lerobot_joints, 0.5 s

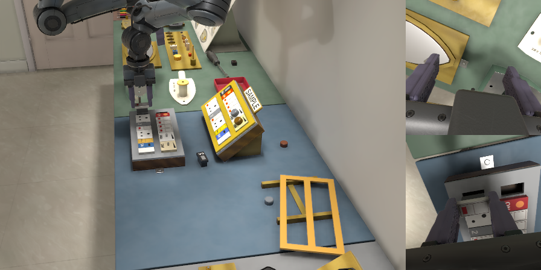R joints 67 6 -121 117 -69 -36 -66, 183 -34 83, 0 0 -100, 100 -7 0, 43. L joints -25 1 14 131 0 -100 -5, 293 357 151, 10 14 -99, 14 -98 -12, 94. Torso joints 559. Base. Camera 80 -1340 789, 19 82 -54, 97 -23 0
{"right_j1.pos": 67.1, "right_j2.pos": 6.4, "right_j3.pos": -121.3, "right_j4.pos": 116.8, "right_j5.pos": -69.4, "right_j6.pos": -35.5, "right_j7.pos": -65.9, "right_grip.pos": 46, "left_j1.pos": -25.0, "left_j2.pos": 0.7, "left_j3.pos": 14.3, "left_j4.pos": 131.2, "left_j5.pos": 0.4, "left_j6.pos": -99.8, "left_j7.pos": -5.2, "left_grip.pos": 100, "t1.pos": 558.9, "forward.pos": 0.0, "left.pos": 0.0, "turn_left.pos": 0.0}

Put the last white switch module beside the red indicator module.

{"right_j1.pos": 66.1, "right_j2.pos": 6.5, "right_j3.pos": -122.0, "right_j4.pos": 115.5, "right_j5.pos": -68.0, "right_j6.pos": -36.3, "right_j7.pos": -67.5, "right_grip.pos": 33, "left_j1.pos": -25.0, "left_j2.pos": 0.7, "left_j3.pos": 14.3, "left_j4.pos": 131.2, "left_j5.pos": 0.4, "left_j6.pos": -99.8, "left_j7.pos": -5.2, "left_grip.pos": 100, "t1.pos": 558.8, "forward.pos": 0.0, "left.pos": 0.0, "turn_left.pos": 0.0}
